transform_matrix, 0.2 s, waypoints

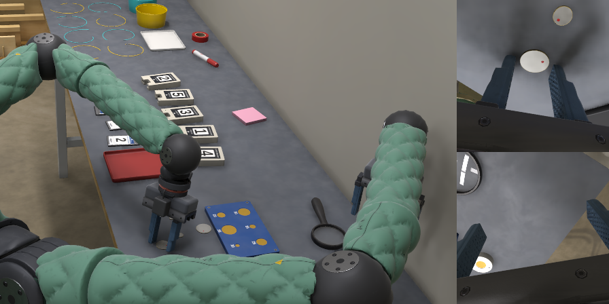R 644 -660 147, 0 0 -100, 0 -100 0, 110. L 442 -247 14, -26 0 -97, 0 -100 0, 38. Camera -557 -920 984, 76 40 -52, 51 -85 9
right matrix: 1.000 0.000 -0.001 0.644 0.000 -1.000 0.001 -0.660 -0.001 -0.001 -1.000 0.147; gripper: 0.110
left matrix: 0.966 -0.001 -0.260 0.442 -0.001 -1.000 0.000 -0.247 -0.260 0.000 -0.966 0.014; gripper: 0.038

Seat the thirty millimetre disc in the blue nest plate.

right matrix: 1.000 0.000 -0.001 0.644 0.000 -1.000 0.000 -0.660 -0.001 0.000 -1.000 0.147
left matrix: 0.965 -0.001 -0.261 0.441 -0.001 -1.000 0.001 -0.246 -0.261 -0.001 -0.965 0.013; gripper: 0.026
